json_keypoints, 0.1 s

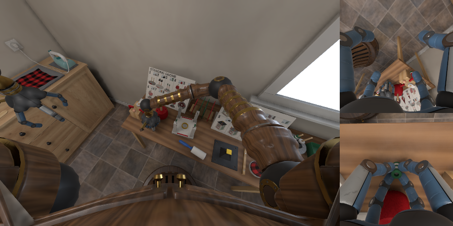R 518 143 34, 0 0 -100, 94 34 0, 17, tips 0 -18 178, 18 0 179, 0 19 178, -18 0 179. L 440 649 342, 0 0 -100, 45 89 0, 130, tips 0 75 179, 74 0 179, 0 -74 179, -75 0 179. Base. Head 0 57. Camera 106 5 868, 54 0 -84, 0 -100 0
{"right": {"points": [518.0, 143.1, 153.7, 500.9, 136.8, 33.7, 535.7, 149.5, 33.8], "thumb": [0.0, -17.6, 178.3], "index": [18.1, 0.5, 179.1], "middle": [-0.4, 19.0, 178.2], "ring": [-18.3, -0.4, 179.2]}, "left": {"points": [439.9, 649.1, 462.1, 473.9, 715.7, 342.1, 406.5, 582.1, 342.2], "thumb": [0.0, 74.9, 179.0], "index": [74.4, 0.0, 179.0], "middle": [0.0, -74.4, 179.0], "ring": [-74.5, 0.0, 178.9]}, "base": [0.0, 0.0, 0.000], "head": [-0.001, 0.993]}

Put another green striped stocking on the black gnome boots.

{"right": {"points": [518.0, 143.1, 158.8, 507.7, 139.3, 38.8, 528.8, 147.0, 38.8], "thumb": [0.0, -8.9, 173.8], "index": [1.7, -0.4, 170.0], "middle": [0.5, 6.1, 171.3], "ring": [-1.7, -0.3, 170.0]}, "left": {"points": [440.0, 649.1, 462.0, 474.2, 716.1, 342.0, 406.4, 581.8, 342.0], "thumb": [0.0, 75.1, 178.3], "index": [74.7, 0.0, 179.0], "middle": [0.0, -74.7, 179.1], "ring": [-75.1, 0.0, 178.7]}, "base": [0.1, 0.0, 0.000]}
